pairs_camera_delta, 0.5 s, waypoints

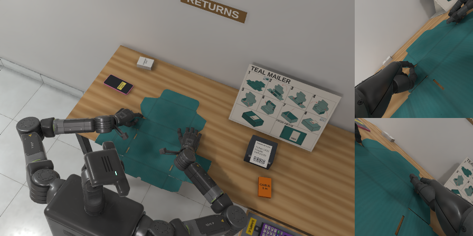R 46 121 1658, 2 24 97, 24 -94 23, 0, tips 64 96 80, 23 81 105, 4 84 111, -13 78 106, -32 68 91. L -223 31 1688, 8 38 92, -62 74 -25, 0, tips 32 -78 95, 29 -110 121, 5 -40 64, -10 -38 59, -22 -38 54. Base. Camera 2257, 5 -53 -85

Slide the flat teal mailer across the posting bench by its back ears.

R: position x=+3 y=-15 z=-31 rotation rx=-0.5 ry=+0.1 rz=+0.2 thumb thumb_x=+1 thumb_y=+1 thumb_z=-1 index index_x=+0 index_y=+0 index_z=+1 middle middle_x=+0 middle_y=+0 middle_z=+0 ring ring_x=+0 ring_y=+0 ring_z=+0 little little_x=+0 little_y=+0 little_z=+0 | L: position x=-2 y=-5 z=-38 rotation rx=-0.1 ry=+0.1 rz=+0.2 thumb thumb_x=+0 thumb_y=+0 thumb_z=+0 index index_x=+0 index_y=+0 index_z=+0 middle middle_x=+0 middle_y=+0 middle_z=+1 ring ring_x=+0 ring_y=+0 ring_z=+0 little little_x=+0 little_y=+0 little_z=+1 | base forward=+0 left=+0 turn_left=+0.0
